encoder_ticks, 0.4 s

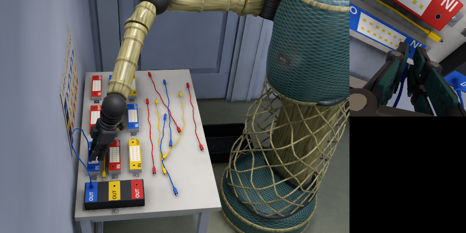R joints 99 23 58 72 88 58 -113, 983 -146 85, 33 -9 -94, 26 96 0, 11. Torso joints 715. Camera 1385 810 1219, -46 -58 -68, -81 59 4
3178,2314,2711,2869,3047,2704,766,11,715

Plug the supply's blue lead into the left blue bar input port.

3176,2313,2707,2869,3038,2697,772,0,715
